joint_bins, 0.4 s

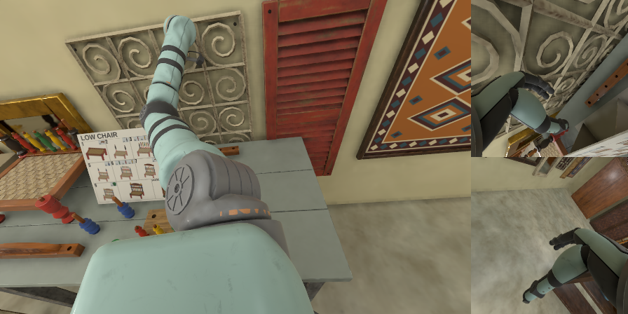R joints 65 -12 31 113 48 -164 51, 532 -212 334, -1 0 -100, 100 0 -1, 81, tips 13 -10 103, 18 89 104, 3 90 105. L joints -42 68 89 63 75 -135 47, -83 806 355, -51 -27 -81, 4 -96 29, 50, tips 13 -8 104, 20 -70 105, 5 -70 105. Torso joints 232. Base. Head 81 43. Camera 74 85 641, 2 72 -69, 98 -15 -13

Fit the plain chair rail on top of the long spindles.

128 128 128 129 128 127 128 255 128 128 128 128 128 128 128 128 128 145 97 88 141 100 175 120 157 128 128 128 128 128 128 128 128 128 128 128 128 128 128 128
